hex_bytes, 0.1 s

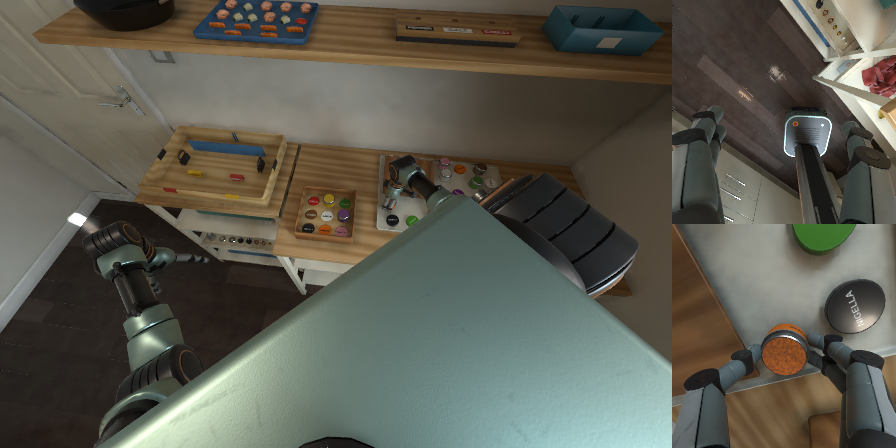R 234 795 542, 6 99 11, -46 12 -88, 46, tips 0 -32 145, 12 32 147, -12 31 146. L -478 678 197, 0 100 0, 82 0 58, 126, tips 0 75 145, 12 -74 147, -12 -74 147. Base. Camera 1687, 0 88 48, 100 0 0

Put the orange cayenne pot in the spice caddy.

8027FD7D1800800800C158008008008008008008007F1804800800800800800800000800800800800800800800800800800800800
